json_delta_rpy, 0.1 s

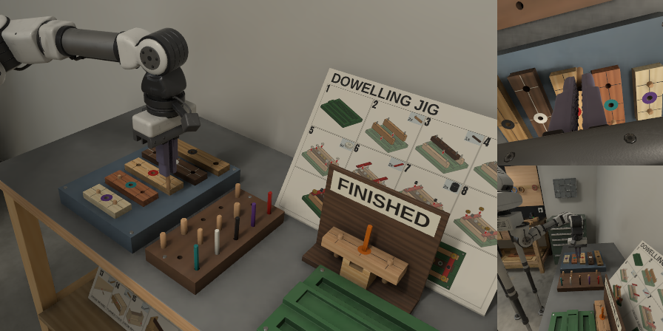R 607 -164 82, 0 0 -100, -99 11 0, 6. Base. Camera 44 -669 571, 73 43 -54, 53 -84 5

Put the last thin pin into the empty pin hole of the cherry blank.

{"arm": {"position": {"x": -7.3, "y": 10.6, "z": -1.0}, "grip": 0.00}}
